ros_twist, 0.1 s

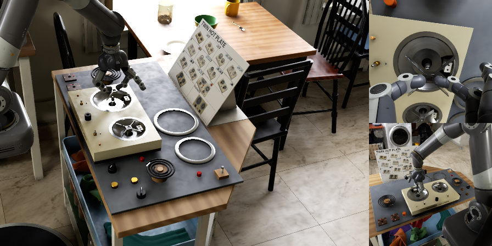R 520 139 980, 5 -2 -100, 100 0 5, 14, tips 0 -22 158, 30 107 170, 0 16 160, -30 107 170. Base. Camera -41 -1405 2050, 40 70 -59, 89 -45 8

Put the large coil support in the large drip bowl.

twist: {linear: {x: -0.019, y: 0.017, z: -0.046}, angular: {x: -0.01, y: 0.00, z: -0.11}}
gripper: {position: 0.000}
thumb: {thumb_x: 0.000, thumb_y: 0.000, thumb_z: 0.000}
index: {index_x: 0.000, index_y: 0.000, index_z: 0.000}
middle: {middle_x: 0.000, middle_y: 0.000, middle_z: 0.000}
ring: {ring_x: 0.000, ring_y: 0.000, ring_z: 0.000}
cmd_vel: {linear: {x: 0.000, y: 0.000}, angular: {z: 0.00}}
